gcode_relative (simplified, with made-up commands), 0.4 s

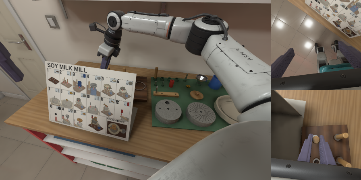R 657 -140 177, 29 30 -91, 70 -71 -1, 19. L 416 145 373, 0 0 -100, 0 -100 0, 128. Base. Head -30 43. Camera 142 -41 496, 63 -37 -68, -50 -87 0

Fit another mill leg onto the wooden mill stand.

T1 G91 G1 X6.9 Y6.9 Z-23.7 A0.2 B-0.1 C2.4 S0.0
